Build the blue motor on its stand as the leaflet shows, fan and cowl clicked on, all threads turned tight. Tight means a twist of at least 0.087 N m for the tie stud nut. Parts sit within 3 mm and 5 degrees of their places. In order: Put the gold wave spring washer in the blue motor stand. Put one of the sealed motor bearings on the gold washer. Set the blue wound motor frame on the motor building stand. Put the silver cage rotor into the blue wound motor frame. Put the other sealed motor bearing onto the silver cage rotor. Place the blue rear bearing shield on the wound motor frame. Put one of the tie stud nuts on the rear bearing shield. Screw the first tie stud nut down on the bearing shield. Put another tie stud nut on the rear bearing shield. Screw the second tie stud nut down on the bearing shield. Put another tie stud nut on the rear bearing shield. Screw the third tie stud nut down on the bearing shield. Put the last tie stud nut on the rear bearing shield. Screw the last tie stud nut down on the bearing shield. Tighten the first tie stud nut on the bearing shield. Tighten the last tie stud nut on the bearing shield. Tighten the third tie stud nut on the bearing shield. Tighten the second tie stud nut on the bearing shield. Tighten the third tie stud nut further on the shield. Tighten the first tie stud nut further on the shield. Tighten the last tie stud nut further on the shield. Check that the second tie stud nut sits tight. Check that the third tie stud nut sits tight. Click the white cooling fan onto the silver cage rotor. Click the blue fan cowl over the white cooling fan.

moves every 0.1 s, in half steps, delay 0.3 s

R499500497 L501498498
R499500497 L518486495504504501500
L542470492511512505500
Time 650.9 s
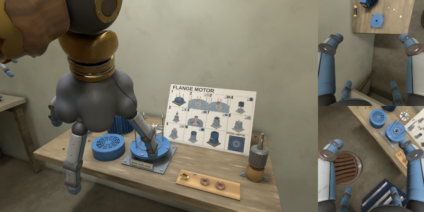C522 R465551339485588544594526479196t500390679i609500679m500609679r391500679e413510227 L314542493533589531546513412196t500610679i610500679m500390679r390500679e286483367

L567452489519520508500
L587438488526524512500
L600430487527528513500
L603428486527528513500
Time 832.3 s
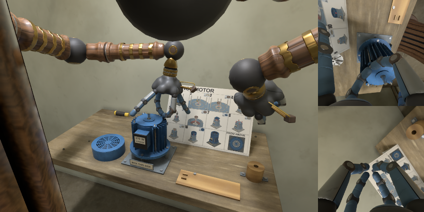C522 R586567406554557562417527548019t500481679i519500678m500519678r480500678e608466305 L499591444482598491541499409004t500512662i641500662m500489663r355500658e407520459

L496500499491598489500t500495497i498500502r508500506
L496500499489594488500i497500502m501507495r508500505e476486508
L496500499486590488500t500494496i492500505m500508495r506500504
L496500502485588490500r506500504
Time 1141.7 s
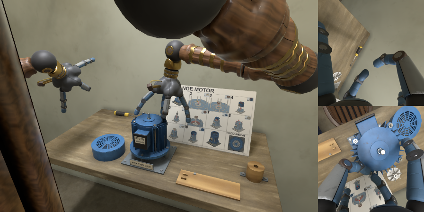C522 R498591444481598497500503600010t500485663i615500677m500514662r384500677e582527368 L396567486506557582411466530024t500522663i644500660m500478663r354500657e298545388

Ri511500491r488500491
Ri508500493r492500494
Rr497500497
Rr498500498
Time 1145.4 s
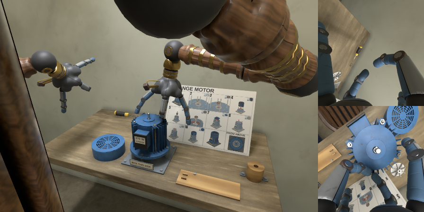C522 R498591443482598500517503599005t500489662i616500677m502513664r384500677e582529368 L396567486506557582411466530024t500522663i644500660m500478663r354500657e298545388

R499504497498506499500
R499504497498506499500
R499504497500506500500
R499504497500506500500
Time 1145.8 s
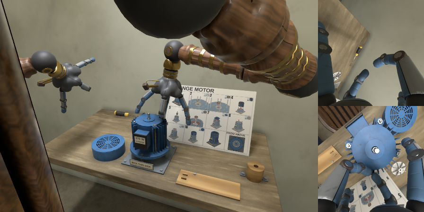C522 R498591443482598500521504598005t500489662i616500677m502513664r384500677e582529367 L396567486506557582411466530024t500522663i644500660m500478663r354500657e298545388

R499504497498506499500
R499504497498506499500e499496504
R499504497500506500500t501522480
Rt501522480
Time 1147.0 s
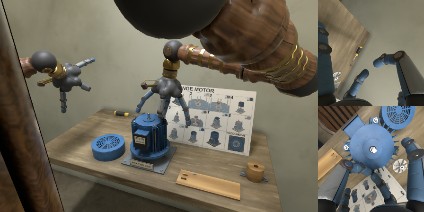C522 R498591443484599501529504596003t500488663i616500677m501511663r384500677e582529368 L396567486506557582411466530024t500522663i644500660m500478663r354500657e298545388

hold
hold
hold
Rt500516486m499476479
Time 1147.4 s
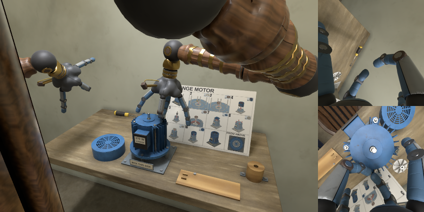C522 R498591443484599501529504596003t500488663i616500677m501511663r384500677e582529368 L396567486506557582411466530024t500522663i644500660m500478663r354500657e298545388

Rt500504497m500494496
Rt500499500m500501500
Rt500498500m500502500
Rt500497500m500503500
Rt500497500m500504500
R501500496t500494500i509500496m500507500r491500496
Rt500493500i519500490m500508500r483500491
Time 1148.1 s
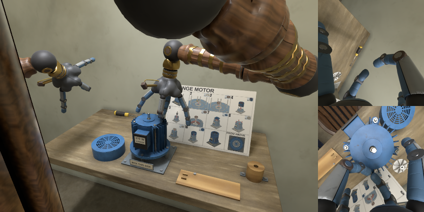C522 R498591444484599501529504596004t500487663i616500677m501511663r384500677e582529368 L396567486506557582411466530024t500522663i644500660m500478663r354500657e298545388

Ri520500488r478500486
Ri516500489m499504501r482500487
Ri513500490r488500490
Rr492500493
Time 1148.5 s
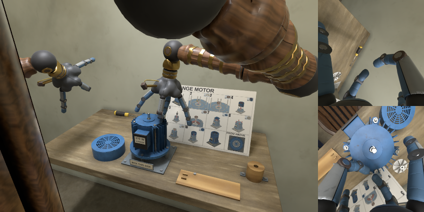C522 R498591443484599501529504596017t500481663i625500673m501518662r376500674e582529368 L396567486506557582411466530024t500522663i644500660m500478663r354500657e298545388

Ri506500495r495500496
hold
Rr498500499
hold
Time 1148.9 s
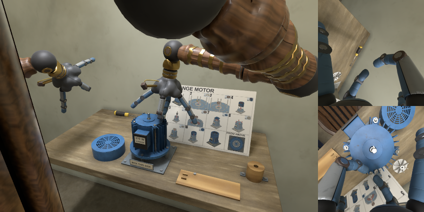C522 R498591443484599501529504596024t500478663i643500660m500522663r358500660e582529368 L396567486506557582411466530024t500522663i644500660m500478663r354500657e298545388

hold
R501500498502464504500t500504500m500496500
R501500498504426508500t500505497i498500502m500492495r502500501
R503500499506410506500t500501499i501500500m500498499r501500500e501476517
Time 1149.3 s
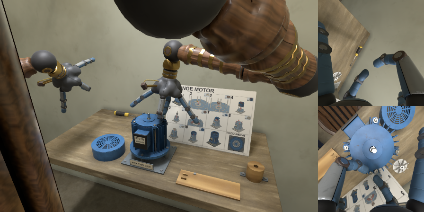C522 R498591443484599501529504596024t500478663i646500658m500522663r354500657e582529368 L396567486506557582411466530024t500522663i644500660m500478663r354500657e298545388

R503500499507410504500t500506496i496500503m500490494r502500502
R501498498505408503500t500500501i500500499m500501502r498500499e490472529
R499498497506412502500t500502499i499500500m500497498r501500501
R499498497504444501500t500498503i505500496m500505504r499500499
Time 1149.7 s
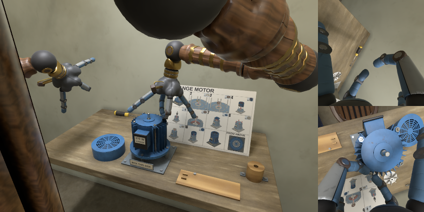C522 R499592443481598494476501597015t500482661i646500658m500517661r356500659e582526369 L396567486506557582411466530024t500522663i644500660m500478663r354500657e298545388

R499498497503480499500i505500496
Rr496500496
Rt500499500i504500496
Rt500502500i502500498m500498500r498500498
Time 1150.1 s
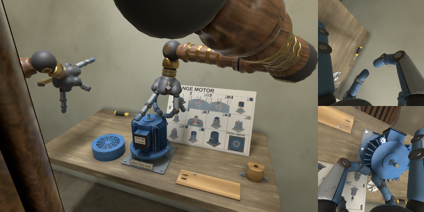C522 R498592443484598488431498573013t500483662i641500662m500516661r357500660e580521374 L396567486506557582411466530024t500522663i644500660m500478663r354500657e298545388

Rt500505500m500495500
Rm500495500
Rt500505500m500494500
Rt500501499m500499499
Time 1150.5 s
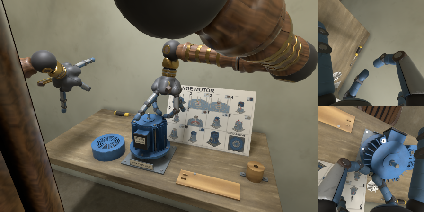C522 R498592443484598489431497573014t500484663i645500658m500517663r357500660e580521375 L396567486506557582411466530024t500522663i644500660m500478663r354500657e298545388

Rt500509493i497500503m500486489r499500499
Rt500517484i493500506m500474475r502500501
Rt500524477m500465463r506500505
Ri492500506r507500505
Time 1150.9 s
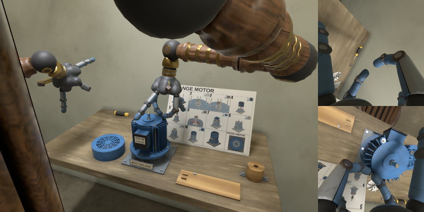C522 R498591443484598489431497573009t500486664i646500658m500514664r357500661e580521375 L396567486506557582411466530024t500522663i644500660m500478663r354500657e298545388

Rt500525477i492500506r506500504
Ri492500506r504500503
R501500498500502500500i492500505r501500500
R501500498500504500500i492500505m500464462
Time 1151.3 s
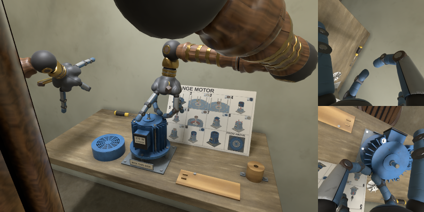C522 R498592443484598489431497573009t500487664i637500665m500514664r367500668e580521375 L396567486506557582411466530024t500522663i644500660m500478663r354500657e298545388

R501500498500506500500i492500505r499500499
Ri492500504r505500503
R501500498500504500500t500524476i494500503r507500504
R499500497500506500500
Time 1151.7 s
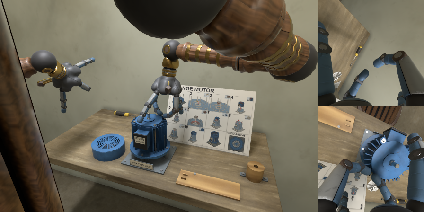C522 R499592443484598489432498573008t500487664i627500671m500515664r371500671e580521375 L396567486506557582411466530024t500522663i644500660m500478663r354500657e298545388

R499500497499506502500i495500502r504500502
R499502497499506502500r504500502e500500500
R499502497500506500500
R499502497500506500500
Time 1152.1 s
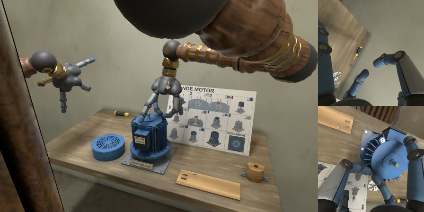C522 R499592443484598489434498575009t500487664i621500675m500515664r377500674e580521374 L396567486506557582411466530024t500522663i644500660m500478663r354500657e298545388

R499502497500506500500i499500501r502500501
hold
R499502497500504500500t500522479m499467465r502500501
R502502497500506500500
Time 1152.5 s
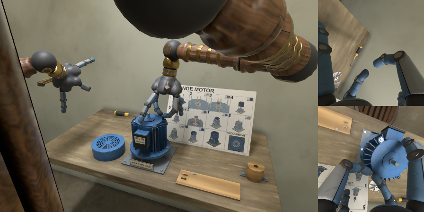C522 R499591443483598489437498578006t500488663i616500677m501513664r380500676e581521374 L396567486506557582411466530024t500522663i644500660m500478663r354500657e298545388

hold
R503504499500504500500
R503504499500504500500
R504504498500504500500
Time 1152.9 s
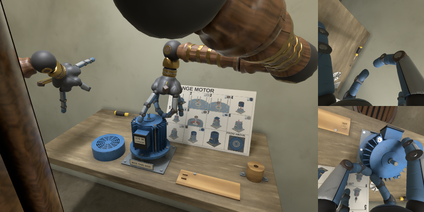C522 R498591443483598489440498580004t500489662i616500677m498512662r382500677e581522374 L396567486506557582411466530024t500522663i644500660m500478663r354500657e298545388

R504504498500504500500
R503504499500504500500
R503504499500504500500m503468466
R504504498500506500500
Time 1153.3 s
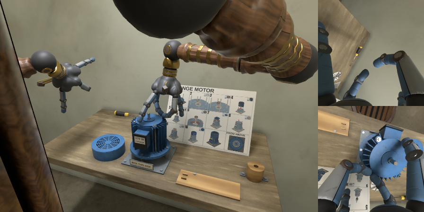C522 R498591443483598490442498581004t500489662i616500677m498512662r382500677e581522373 L396567486506557582411466530024t500522663i644500660m500478663r354500657e298545388

hold
R504504498500504500500
R504504498500504500500
R504504498500504500500
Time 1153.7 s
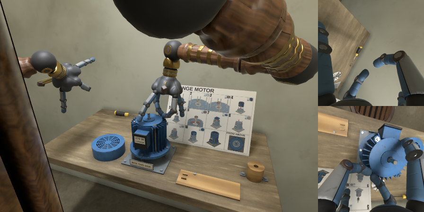C522 R498591443482598490445498583004t500489662i616500677m498512662r382500677e581522373 L396567486506557582411466530024t500522663i644500660m500478663r354500657e298545388

R504504498500504500500
R504504498500506500500
hold
R504504498498504499500
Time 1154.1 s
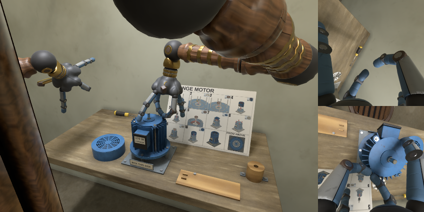C522 R498591443482598490447498585004t500489662i616500677m498512662r382500677e581523373 L396567486506557582411466530024t500522663i644500660m500478663r354500657e298545388

R504504498498504499500
R504504498500504500500
R504504498500506500500
hold
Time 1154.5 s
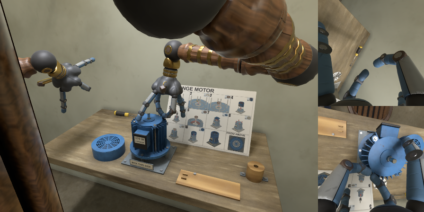C522 R498591443482598490450499586004t500489662i616500677m498512662r382500677e581523373 L396567486506557582411466530024t500522663i644500660m500478663r354500657e298545388

R504504498499504502500
R504504498499504502500
R504504498500504500500
hold
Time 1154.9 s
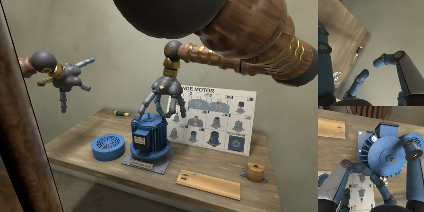C522 R498591443482598491452499588004t500489662i616500677m498512662r382500677e581523372 L396567486506557582411466530024t500522663i644500660m500478663r354500657e298545388

hold
R504504498498512499500
R504504498498524499500e502502497
R502504497498528499500t499522479m504468467
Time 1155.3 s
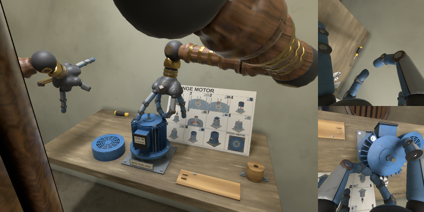C522 R498591443481598491454499589004t500489662i616500677m498512662r382500677e581524372 L396567486506557582411466530024t500522663i644500660m500478663r354500657e298545388

R502504497498526499500
R502504497500516500500
hold
hold
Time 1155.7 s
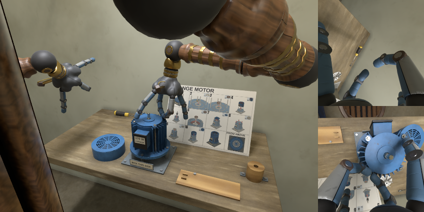C522 R498591443481598493469500595004t500488662i616500677m499512662r382500677e582524371 L396567486506557582411466530024t500522663i644500660m500478663r354500657e298545388

hold
hold
hold
hold
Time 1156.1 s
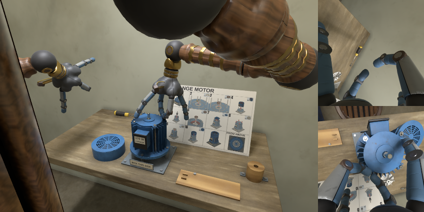C522 R498591443480598494473500596004t500488662i616500677m499512662r382500677e582525370 L396567486506557582411466530024t500522663i644500660m500478663r354500657e298545388

R504504498497502501500
R502504497498512499500
R502504497498522499500
R502504497498526499500
R502504497498526499500
R502504497498518499500t499522478m504468467
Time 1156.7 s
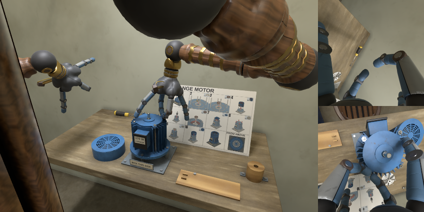C522 R498591443481598495479501598004t500488662i616500677m499512662r382500677e582525370 L396567486506557582411466530024t500522663i644500660m500478663r354500657e298545388

hold
hold
hold
Rt499523478
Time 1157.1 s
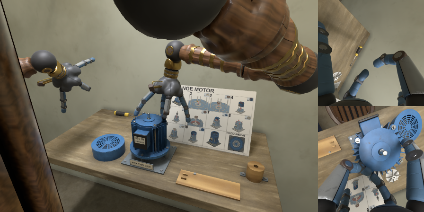C522 R498591443480598497494502600004t500488662i616500677m499512662r382500677e582527369 L396567486506557582411466530024t500522663i644500660m500478663r354500657e298545388

R501498498
hold
hold
hold
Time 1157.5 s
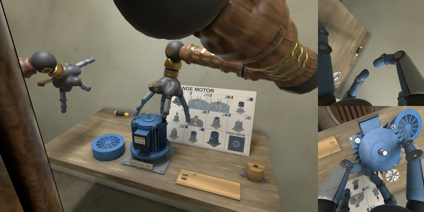C522 R498591443480598497494502600004t500488663i616500677m499512662r382500677e582527369 L396567486506557582411466530024t500522663i644500660m500478663r354500657e298545388

Rt499523478
Rt499523478
Rt499523478m505468467
Rt499523478
Rt499520481m503472472
Rt500509493m502487490
Rt500499500m499500500
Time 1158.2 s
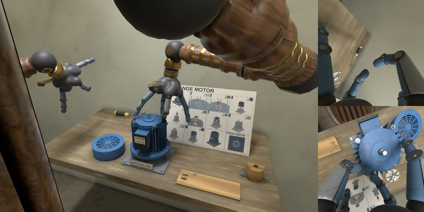C522 R498591443481598496494503600004t500489663i616500677m499511662r382500677e582527369 L396567486506557582411466530024t500522663i644500660m500478663r354500657e298545388

Rm500501500
Rt500498500m500502500
Rt500497500m500503500
Rt500495500i502500499m500505500r498500499
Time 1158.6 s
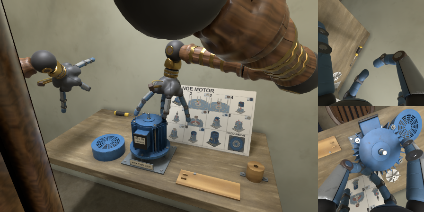C522 R498591444480598496494503600004t500488663i616500677m499511662r382500677e582527369 L396567486506557582411466530024t500522663i644500660m500478663r354500657e298545388

Rt500492500i516500491m500509500r485500492
R501498496i521500488r479500487
Ri520500487m501505501r481500487
Ri514500489
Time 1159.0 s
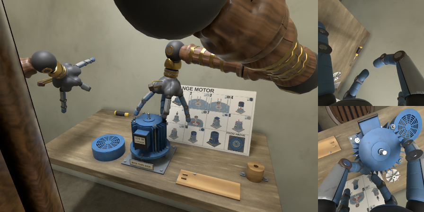C522 R498591444480598496494503600012t500483663i617500677m499515662r381500676e582527369 L396567486506557582411466530024t500522663i644500660m500478663r354500657e298545388

Ri510500492r491500493
Ri507500494r491500492
Ri504500497r491500492
Rr495500496
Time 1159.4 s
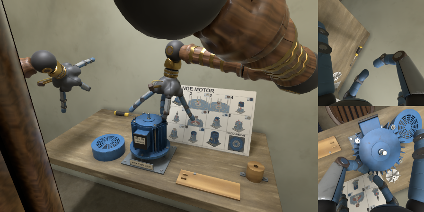C522 R498591443480598496494503600024t500478663i640500662m500521663r363500665e582527369 L396567486506557582411466530024t500522663i644500660m500478663r354500657e298545388

Ri501500499r495500496
R501486496502496501500
R501472496503490499500
R499470490508464498500i503500497r498500498
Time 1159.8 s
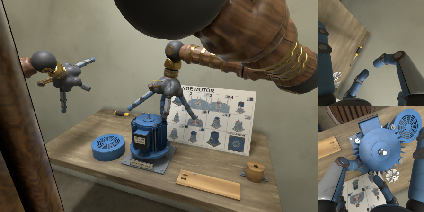C522 R498591443480598496494503600024t500478663i646500657m500521663r357500660e582527369 L396567486506557582411466530024t500522663i644500660m500478663r354500657e298545388

R497478483516432498500e508472506
R493486478518414498500e508472506
R491490477518406498500e508472506
R492492476518404498500e507474504
